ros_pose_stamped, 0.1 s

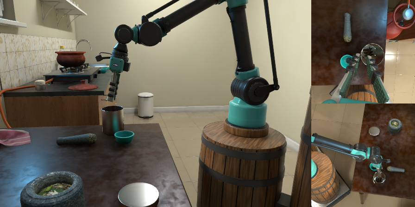R 628 414 175, 17 13 -98, 55 -83 -1, 21. Camera -112 1059 385, 60 -76 -24, -78 -62 0
pose: {position: {x: 0.6284, y: 0.4143, z: 0.1750}, orientation: {x: -0.952, y: -0.286, z: -0.102, w: 0.035}}
gripper: {position: 0.0214}

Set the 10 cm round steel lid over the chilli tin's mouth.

pose: {position: {x: 0.5846, y: 0.4422, z: 0.1716}, orientation: {x: -0.941, y: -0.318, z: -0.107, w: 0.046}}
gripper: {position: 0.0494}
